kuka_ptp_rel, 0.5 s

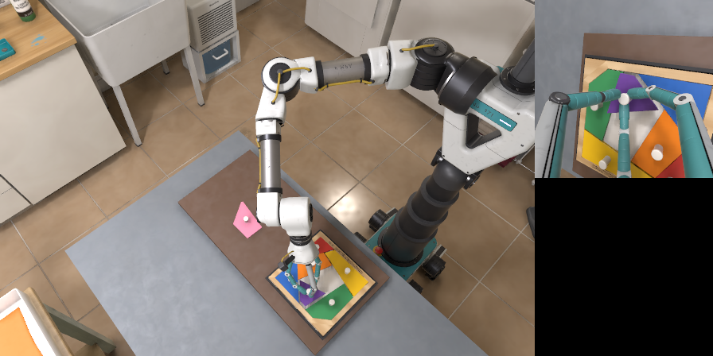R joints 85 45 -111 91 -81 40 -26, 569 -69 67, 18 42 -89, -38 -80 -46, 11, tips 0 -11 198, 10 6 199, -10 6 199. Torso joints 431. Base. Camera 881 90 1233, -36 -38 -85, -73 69 0

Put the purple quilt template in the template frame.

PTP_REL {A1 0.11, A2 -1.08, A3 -0.94, A4 -0.81, A5 -0.39, A6 -0.04, A7 -0.01}
GRIP(0.0)
SET_torso({t1 1.0})
